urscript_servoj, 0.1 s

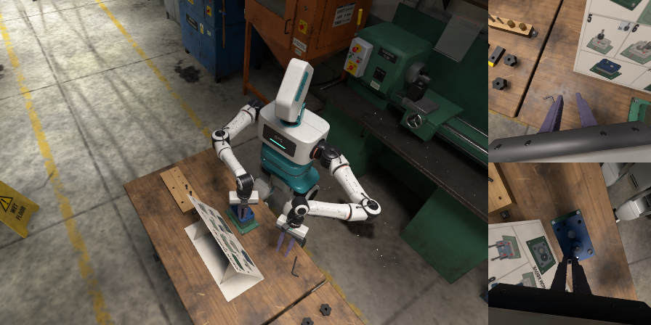R joints 92 -6 -84 65 -92 96 -157, 477 83 990, 1 -1 -100, -74 67 -1, 12. L joints 82 68 -73 115 -106 89 58, 488 341 999, 33 8 -94, 22 -98 0, 32. Torso joints 380. Base. Camera 1111 630 2310, -50 -44 -75, -69 72 4
servoj([1.6030, -0.0996, -1.4632, 1.1309, -1.5972, 1.6806, -2.7438]) # right
rq_move(231) # right
servoj([1.4344, 1.1847, -1.2816, 2.0002, -1.8473, 1.5604, 1.0082]) # left
rq_move(191) # left
set_torso([0.380])
set_base([0.000, 0.000, 0.0000])

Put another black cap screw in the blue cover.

servoj([1.5930, -0.0977, -1.4696, 1.1347, -1.6033, 1.6710, -2.7427]) # right
rq_move(254) # right
set_base([0.000, 0.000, 0.0004])
